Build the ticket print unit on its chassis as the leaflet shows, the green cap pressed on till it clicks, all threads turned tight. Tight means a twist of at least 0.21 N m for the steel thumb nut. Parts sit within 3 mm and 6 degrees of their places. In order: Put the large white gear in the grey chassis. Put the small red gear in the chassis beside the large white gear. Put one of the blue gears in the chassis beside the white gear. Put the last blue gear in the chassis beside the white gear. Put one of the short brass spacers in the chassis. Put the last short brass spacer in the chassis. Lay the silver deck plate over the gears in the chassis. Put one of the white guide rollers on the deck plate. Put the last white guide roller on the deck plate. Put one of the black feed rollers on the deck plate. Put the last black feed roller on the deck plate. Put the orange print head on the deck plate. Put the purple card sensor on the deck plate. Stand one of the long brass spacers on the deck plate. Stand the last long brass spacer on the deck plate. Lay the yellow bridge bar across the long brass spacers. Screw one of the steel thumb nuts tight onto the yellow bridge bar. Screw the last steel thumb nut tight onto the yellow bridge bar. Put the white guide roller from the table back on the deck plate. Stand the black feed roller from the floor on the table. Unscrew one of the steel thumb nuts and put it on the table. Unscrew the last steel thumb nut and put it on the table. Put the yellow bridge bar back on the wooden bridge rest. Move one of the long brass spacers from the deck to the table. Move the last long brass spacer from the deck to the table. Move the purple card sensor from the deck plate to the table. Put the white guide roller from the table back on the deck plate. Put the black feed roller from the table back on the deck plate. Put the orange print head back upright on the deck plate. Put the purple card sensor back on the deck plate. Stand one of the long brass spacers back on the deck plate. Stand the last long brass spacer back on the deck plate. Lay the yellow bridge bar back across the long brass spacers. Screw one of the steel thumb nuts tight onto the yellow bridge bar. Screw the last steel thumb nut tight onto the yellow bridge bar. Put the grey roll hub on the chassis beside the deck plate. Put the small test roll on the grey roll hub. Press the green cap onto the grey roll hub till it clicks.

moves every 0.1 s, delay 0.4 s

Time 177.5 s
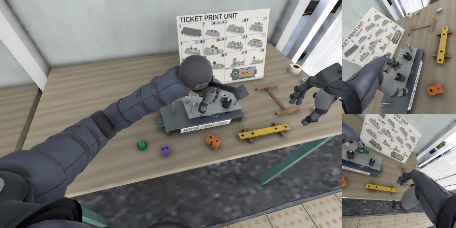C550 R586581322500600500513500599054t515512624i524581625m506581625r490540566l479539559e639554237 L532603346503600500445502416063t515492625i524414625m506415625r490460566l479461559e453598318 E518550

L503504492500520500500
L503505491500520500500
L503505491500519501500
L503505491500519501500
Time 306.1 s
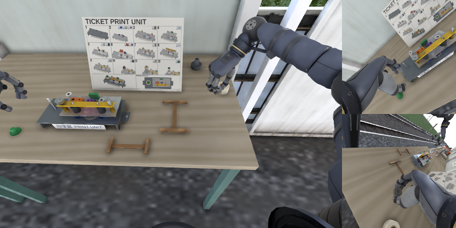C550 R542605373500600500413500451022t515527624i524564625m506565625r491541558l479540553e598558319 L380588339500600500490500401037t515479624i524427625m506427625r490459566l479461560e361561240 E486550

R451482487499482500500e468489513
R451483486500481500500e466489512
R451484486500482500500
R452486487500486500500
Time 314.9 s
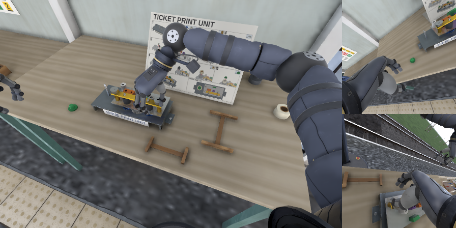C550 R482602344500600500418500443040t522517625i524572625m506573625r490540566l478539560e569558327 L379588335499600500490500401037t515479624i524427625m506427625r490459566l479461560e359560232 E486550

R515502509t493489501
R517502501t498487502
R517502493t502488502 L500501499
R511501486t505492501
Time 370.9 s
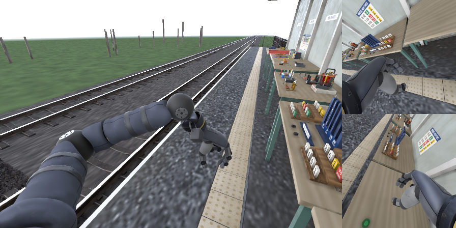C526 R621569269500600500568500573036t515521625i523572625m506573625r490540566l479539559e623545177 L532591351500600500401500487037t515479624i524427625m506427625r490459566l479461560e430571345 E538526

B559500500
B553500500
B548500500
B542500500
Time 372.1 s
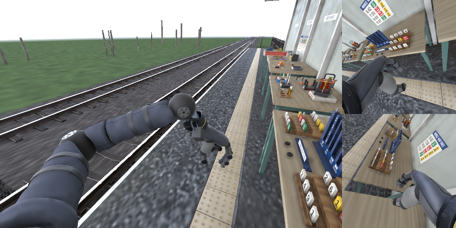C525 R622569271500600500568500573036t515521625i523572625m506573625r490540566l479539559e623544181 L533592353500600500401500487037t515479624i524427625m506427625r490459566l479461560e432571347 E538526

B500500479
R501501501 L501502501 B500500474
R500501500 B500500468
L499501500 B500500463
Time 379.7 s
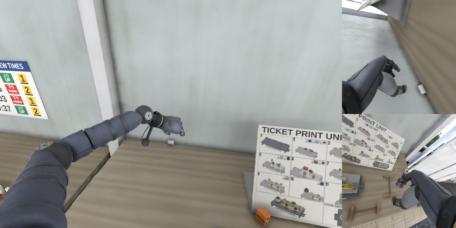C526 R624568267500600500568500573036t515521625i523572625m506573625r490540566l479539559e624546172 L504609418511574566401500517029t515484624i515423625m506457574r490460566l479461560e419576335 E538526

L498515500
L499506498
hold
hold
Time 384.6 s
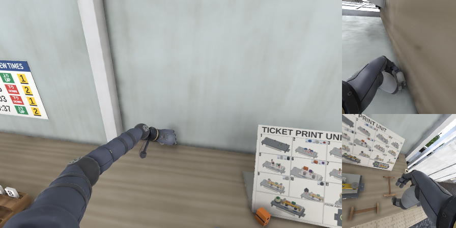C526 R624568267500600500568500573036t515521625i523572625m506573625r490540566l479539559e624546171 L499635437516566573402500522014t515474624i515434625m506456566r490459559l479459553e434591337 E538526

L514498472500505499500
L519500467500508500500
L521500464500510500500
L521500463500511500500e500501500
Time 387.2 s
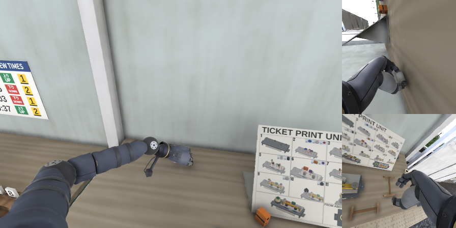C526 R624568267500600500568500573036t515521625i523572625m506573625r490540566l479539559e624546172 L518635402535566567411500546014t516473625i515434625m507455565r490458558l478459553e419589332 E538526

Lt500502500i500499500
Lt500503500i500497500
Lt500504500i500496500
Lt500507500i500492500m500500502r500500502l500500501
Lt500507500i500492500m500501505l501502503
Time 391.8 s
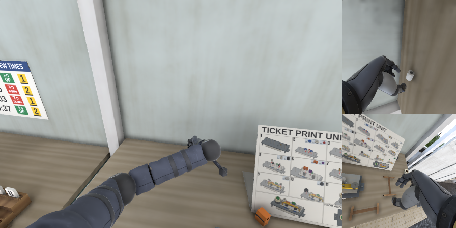C526 R624568267500600500568500573036t515521625i523572625m506573625r490540566l479539559e624546172 L519627403438571535451500413023t515479624i515426625m506457575r490460566l479461560e460603334 E538526

hold
hold
L499501499
L498501500
L498501500
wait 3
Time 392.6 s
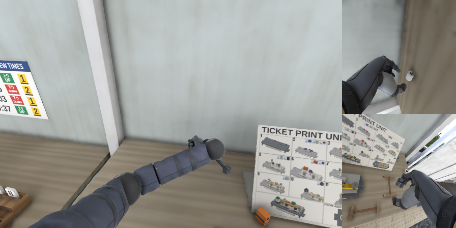C526 R624568267500600500568500573036t515521625i523572625m506573625r490540566l479539559e624546172 L520627402437571531455500410023t515479624i515426625m506457575r490460566l479461560e464603334 E538526

L499507498
L498513498
L498515499
L499514499
L499513499
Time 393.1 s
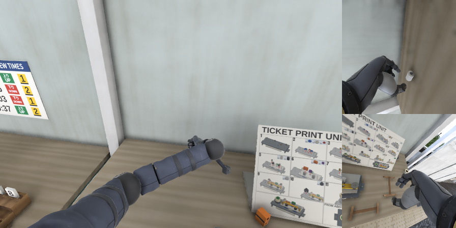C526 R624568267500600500568500573036t515521625i523572625m506573625r490540566l479539559e624546172 L519627403437571531455500410023t515479624i515426625m506457575r490460566l479461560e464603334 E538526

L499512498
L499508498
L499503499
hold
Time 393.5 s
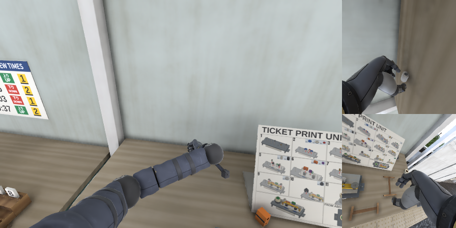C526 R624568267500600500568500573036t515521625i523572625m506573625r490540566l479539559e624546172 L519632403437571531455500410023t515479624i515426625m506457575r490460566l479461560e464605333 E538526

hold
L499500499500499500500t500497500i500503500
Lt500496500i500504500
Lt500496500
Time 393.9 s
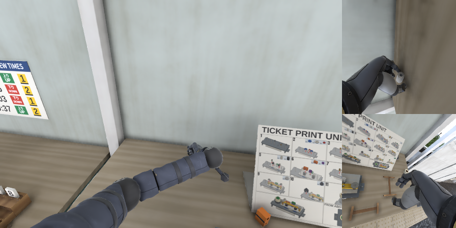C526 R624568267500600500568500573036t515521625i523572625m506573625r490540566l479539559e624546172 L519636403437571531455500410023t515479624i515426625m506457575r490460566l479461560e464606332 E538526

Lt500497500i500504500
Lt500497500
Lt500497500i500503500
Lt500497500i500503500
Lt500497500i500504500
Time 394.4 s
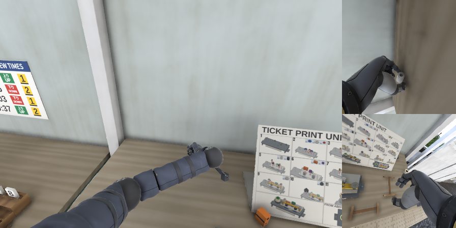C526 R624568267500600500568500573036t515521625i523572625m506573625r490540566l479539559e624546172 L519636403436571531456500410018t515476624i515430625m506457575r490460566l479461560e464606332 E538526

Lt500497500
Lt500496500i500504500
Li500504500
Lt499500500i500501500
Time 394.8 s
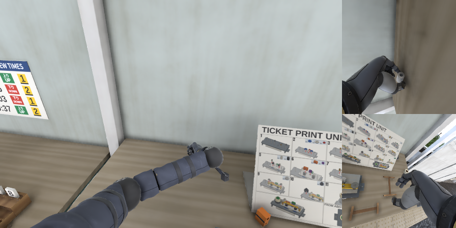C526 R624568267500600500568500573036t515521625i523572625m506573625r490540566l479539559e624546172 L519636403436571531456500410013t516473624i516433625m506457575r490460566l479461560e464606332 E538526

Lt500494498i501506498m500500498r500500499l500500499
Lt501487496i502512496m500500497r500500497l501500497
Lt502483495i502515495m500500497
Lt502485495m500500497r500500497l501499497
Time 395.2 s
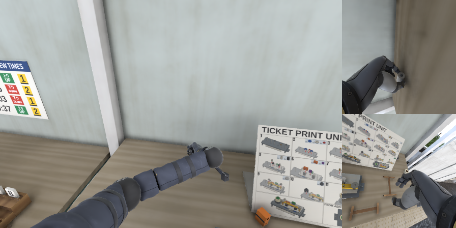C526 R624568267500600500568500573036t515521625i523572625m506573625r490540566l479539559e624546172 L519636403436571531456500410009t516470624i515436625m506457575r490460566l479461560e464606332 E538526

Lt501484495i502516495m500500497r500500497l501500497
Lm500500497r500500497l500500498
Lm500500497r500500497l500500498
L499499499
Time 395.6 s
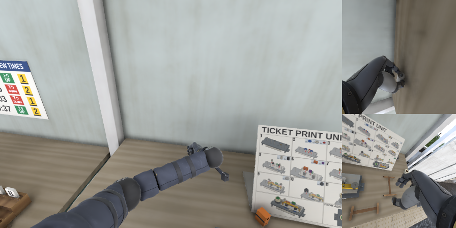C526 R624568267500600500568500573036t515521625i523572625m506573625r490540566l479539559e624546172 L519636403436571531456500410007t515469624i516437625m506456572r490460564l479461558e464606332 E538526

L499495499500500498500t502485495m500500497r500499497l500499498
L499490499499500496500
L498491499496500492500m500500497l500499498
L498494500494500488500m500500497r499499498
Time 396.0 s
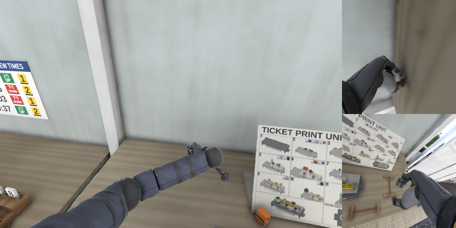C526 R624568267500600500568500573036t515521625i523572625m506573625r490540566l479539559e624546172 L519636403436571531456500410007t515468624i515438625m507456568r490460560l479461555e464606332 E538526

L497497500493500485500
L496497500492500484500m500499499r500499499l500499499
L496497500491500483500
L496497500492500483500e490499501
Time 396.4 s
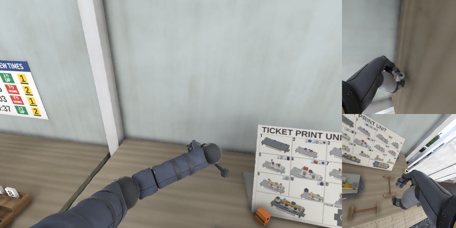C526 R624568267500600500568500573036t515521625i523572625m506573625r490540566l479539559e624546172 L519633403439574530456500410007t515468624i515438625m507456566r490459558l479460553e463606333 E538526

L497497500492500483500
L497498500492500483500
L497498500492500483500
L496498500492500483500
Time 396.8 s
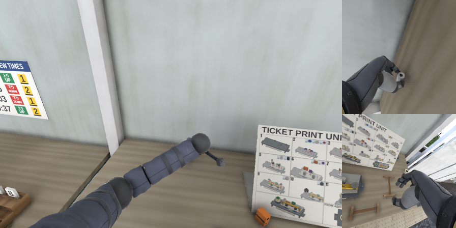C526 R624568267500600500568500573036t515521625i523572625m506573625r490540566l479539559e624546172 L519632403457588521456500410007t515468624i515438625m507456563r490458556l478458551e457606333 E538526

L496498501492500483500
L496499500492500483500
L496499500491500483500
L496499500491500483500
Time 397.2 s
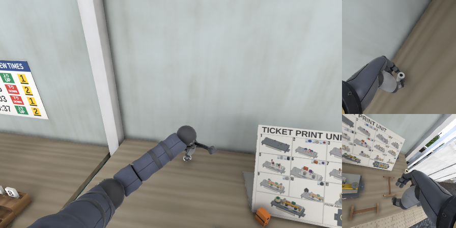C526 R624568267500600500568500573036t515521625i523572625m506573625r490540566l479539559e624546172 L519631403484598508456500410007t515468624i515438625m507455563r490458556l478458551e451607332 E538526

L496499501492500483500
L497500500492500483500
L497500500492500483500
L497500500492500484500
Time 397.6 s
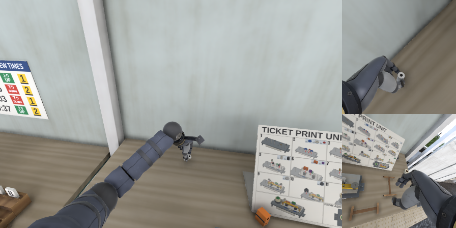C526 R624568267500600500568500573036t515521625i523572625m506573625r490540566l479539559e624546172 L519630403509599496456500410007t515468624i515438625m507455563r490458556l478458551e447609330 E538526

L496500500492500484500
L496500500492500483500
L496501501492500484500
L497502501493500485500
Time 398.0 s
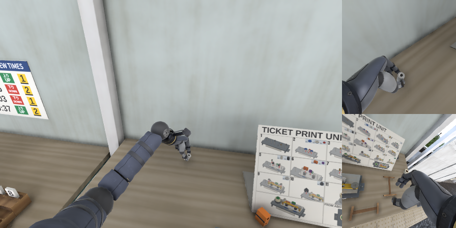C526 R624568267500600500568500573036t515521625i523572625m506573625r490540566l479539559e624546172 L519630403533593484456500410007t515468624i515438625m507455563r490458556l478458551e444611327 E538526

L498502501495500489500
L498503500497500493500
L498501499498500496500
hold
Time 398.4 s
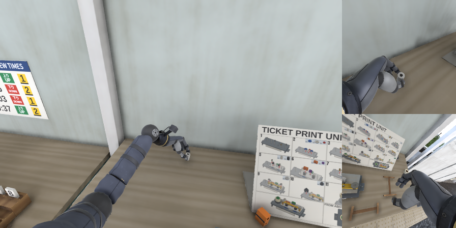C526 R624568267500600500568500573036t515521625i523572625m506573625r490540566l479539559e624546172 L518629403554580473456500410007t515468624i515438625m507455563r490458556l478458551e444614325 E538526

hold
hold
hold
hold
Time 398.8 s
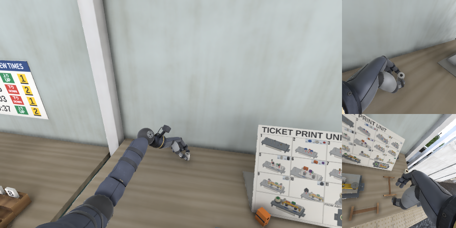C526 R624568267500600500568500573036t515521625i523572625m506573625r490540566l479539559e624546172 L518630404563571469456500410007t515468624i515438625m507455563r490458556l478458551e444615324 E538526

L502497498
L508490496500502500500e506492508
L516479493501504500500e507487512
L524467489501505500500e509483515
L532458482500507500500e511479518
L539450473500510500500e513475521
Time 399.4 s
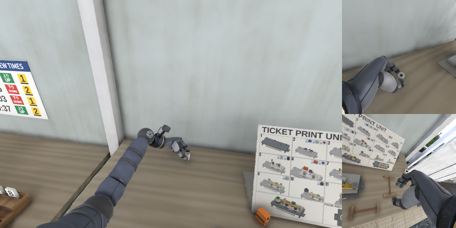C526 R624568267500600500568500573036t515521625i523572625m506573625r490540566l479539559e624546172 L518629403564570469456500410007t515468624i515438625m507455563r490458556l478458551e445615324 E538526

L544445463500512500500e514472521
L546444450500514500500e515470520
L546446436500517499500e514469519
L542451422500519499500e512470517
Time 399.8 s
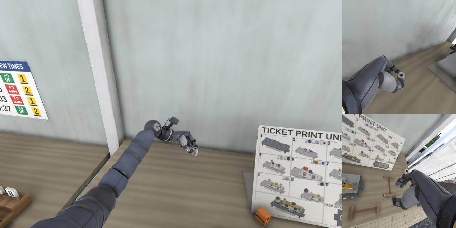C526 R624569267500600500568500573036t515521625i523572625m506573625r490540566l479539559e624546171 L526619400561571465450500413007t515468624i515438625m507455563r490458556l478458551e446609329 E538526

L535461411500521499500e509472514
L525473405500521499500e505476510
L513486407500520499500e501480507
L502496417500517499500e497484505
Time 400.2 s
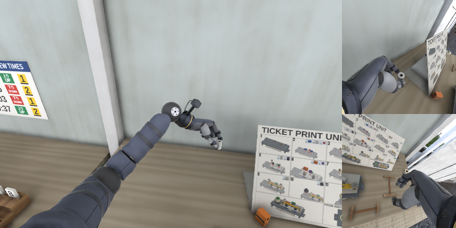C526 R624569267500600500568500573036t515521625i523572625m506573625r490540566l479539559e624546171 L545596382554571454435500424007t515468624i515438625m507455563r490458556l478458551e449597337 E538526

L495503429500514499500e495486504
L491506442499512499500e495491502
L490507455499509499500e496494501
L491506468500506500500e497495501
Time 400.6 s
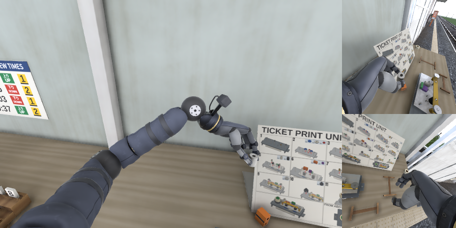C526 R623569267500600500568500573036t515521625i523572625m506573625r490540566l479539559e624546172 L558581340536571440414501450007t515468624i515438625m507455563r490458556l478458551e449587342 E538526

L493505479500504500500e498496501
L496502490e502500500
Le504503500
hold
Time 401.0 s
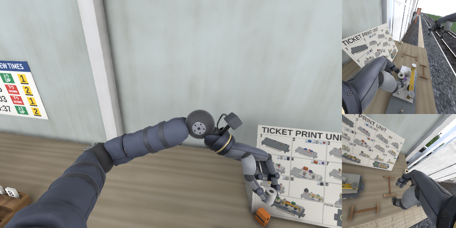C526 R624568267500600500568500573036t515521625i523572625m506573625r490540566l479539559e624546172 L556582316526571435407502464007t515468624i515438625m507455563r490458556l478458551e445581343 E538526

hold
L500501499
L500509500
L501519502
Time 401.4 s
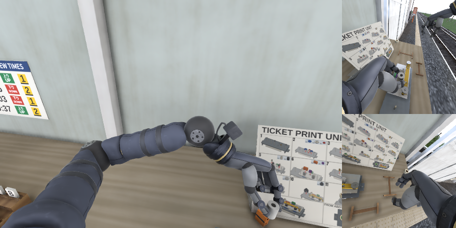C526 R624568267500600500568500573036t515521625i523572625m506573625r490540566l479539559e624546172 L554584309523571434405502468007t515468624i515438625m507455563r490458556l478458551e443580343 E538526

L503531504
L504541505
L504545505500501500500
L503541505
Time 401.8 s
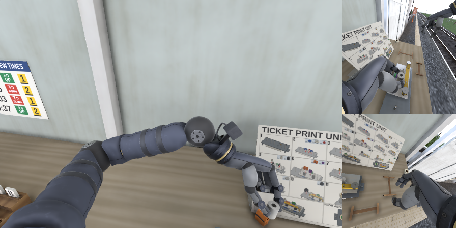C526 R624568267500600500568500573036t515521625i523572625m506573625r490540566l479539559e624546172 L554584309523571434405502468007t515468624i515438625m507455563r490458556l478458551e443581343 E538526

L502531503
L501521502
L500511500
hold
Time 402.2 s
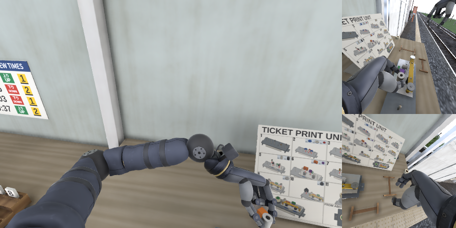C526 R624568267500600500568500573036t515521625i523572625m506573625r490540566l479539559e624546172 L556601311523571433405501469007t515468624i515438625m507455563r490458556l478458551e442588341 E538526

hold
hold
L499503499
L499506499500499500500
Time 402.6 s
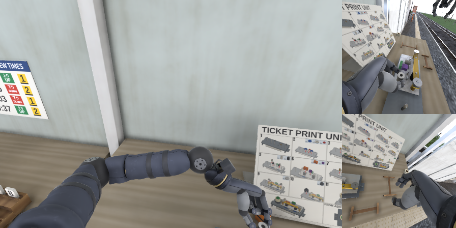C526 R624568267500600500568500573036t515521625i523572625m506573625r490540566l479539559e624546172 L556611313523571433405502469007t515468624i515438625m507455563r490458556l478458551e442592339 E538526

L499508499
L499508499
L499511499
L500515499e503503499
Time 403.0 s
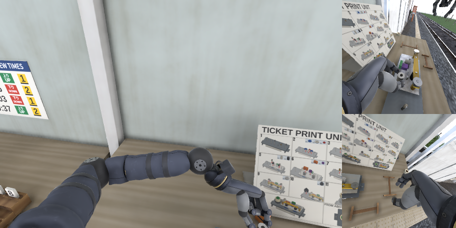C526 R624568267500600500568500573036t515521625i523572625m506573625r490540566l479539559e624546172 L556611313523571433405502469007t515468624i515438625m507455563r490458556l478458551e442592339 E538526

L500515499e503504499
L499511499
L499507499
hold
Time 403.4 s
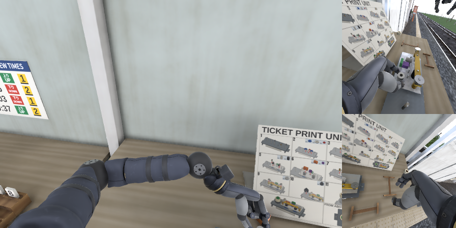C526 R624568267500600500568500573036t515521625i523572625m506573625r490540566l479539559e624546172 L556615313523571433405502469007t515468624i515438625m507455563r490458556l478458551e441594338 E538526

hold
hold
Lt500493498i501508497
L499499499t500499500i500501500
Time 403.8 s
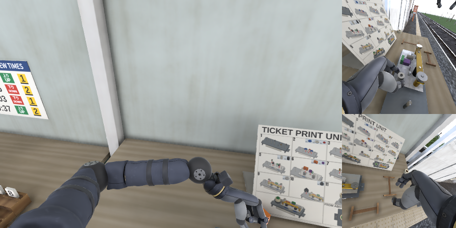C526 R624568267500600500568500573036t515521625i523572625m506573625r490540566l479539559e624546172 L556619313523571433405501469007t516468624i515438625m507455563r490458556l478458551e441595337 E538526

Lt500501500i500498500
Lt500502500i500497500
Lt500504500i500497500
Lt500504500i500497500
Li500497500m500501503r500501502l500501502
Lt500502500m500501507r500501504l501502503
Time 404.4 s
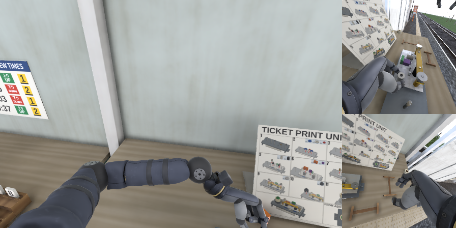C526 R624568267500600500568500573036t515521625i523572625m506573625r490540566l479539559e624546172 L556619313523571433405502469009t515470624i515436625m507455563r490458556l478458551e441595337 E538526

L499499498t500504500i500496500m500502507l501502506
L499490499t500507500i500493500m500500506r500501506
L499480500501500500500m500500502l500500503
L499472504506502501500t500504500m500499503r500500504l500500502
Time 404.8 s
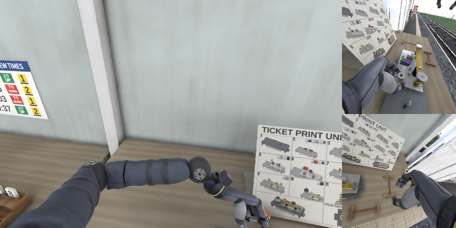C526 R624568267500600500568500573036t515521625i523572625m506573625r490540566l479539559e624546172 L556619313523571433405502469015t515474624i515432625m507456564r490458556l478458551e441595337 E538526

L499468507511504503500r500500502l500500502
L499472507515505505500r500500502
L499479507517505505500
L499484507517506504500
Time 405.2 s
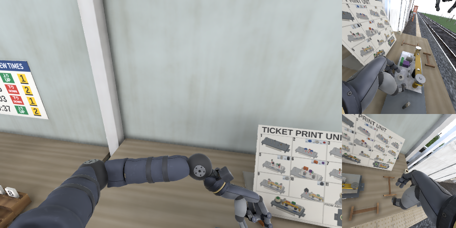C526 R624568267500600500568500573036t515521625i523572625m506573625r490540566l479539559e624546172 L556615313523571434405502469024t515480624i515426625m507457571r491460563l479460557e441593338 E538526

L499485508517506504500
L498487509518506504500
L498488509518506504500
L498489509518506503500
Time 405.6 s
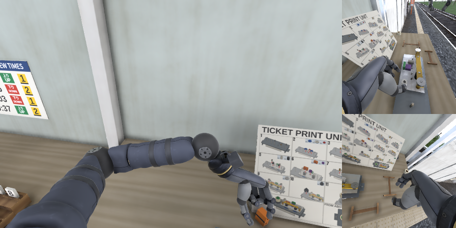C526 R624568267500600500568500573036t515521625i523572625m506573625r490540566l479539559e624546172 L556604317515584448403502475026t515481624i515425625m507456574r491460566l479460559e446584342 E538526

L498489509518505502500
L498490510518505502500
L498491510518506502500
L498492510518506502500
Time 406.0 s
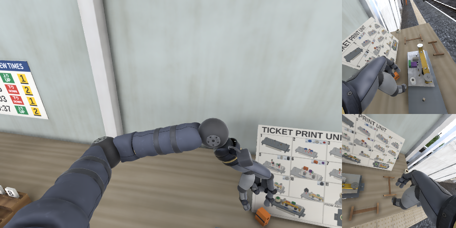C526 R624568267500600500568500573036t515521625i523572625m506573625r490540566l479539559e624546172 L555598322506595471401501484026t515481624i515425625m507456574r491460566l479460559e451577345 E538526

L497492510518506501500
L497492511518506501500e501488502
L496492511518506500500
L496492511518506500500
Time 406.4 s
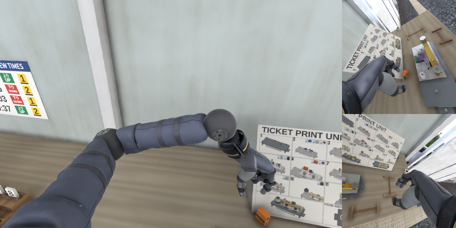C526 R624568267500600500568500573036t515521625i523572625m506573625r490540566l479539559e624546172 L554594328501600497400501493026t515481624i515425625m507456574r491460566l479460559e455571346 E538526

L497492511518505499500
L497493511518505499500
L496494511518506499500
L496494511518506498500
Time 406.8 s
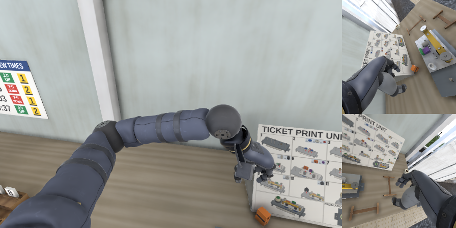C526 R624568267500600500568500573036t515521625i523572625m506573625r490540566l479539559e624545172 L553589334501597523400500502026t515481624i515425625m507456574r491460566l479460559e455565347 E538526

L496493513517506498500
L495492518517505498500
L495493521515504498500
L496499519509503498500
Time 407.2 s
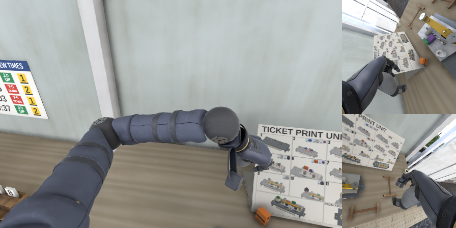C526 R624568267500600500568500573036t515521625i523572625m506573625r490540566l479539559e624545172 L552586340505588548401500510026t515481624i515425625m507456574r491460566l479460559e453563347 E538526

L496505514504502499500
L497506507
hold
hold
